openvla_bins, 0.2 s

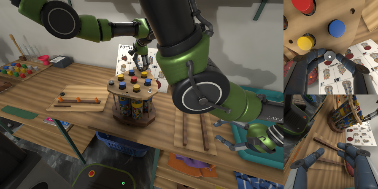R 301 142 497, -62 4 78, -3 -100 3, 32, tips 0 -25 145, 12 24 147, -12 24 147. L -6 -155 754, 0 77 64, -69 -46 55, 26, tips 0 22 145, 12 -22 147, -12 -21 147. Base. Camera 604, 0 -77 -64

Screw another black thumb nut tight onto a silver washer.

128 128 128 128 128 128 64 128 128 128 128 128 128 128 128 128 128 128 128 128 192 181 6 128 115 123 128 139 124 128 138 124 128 128 128
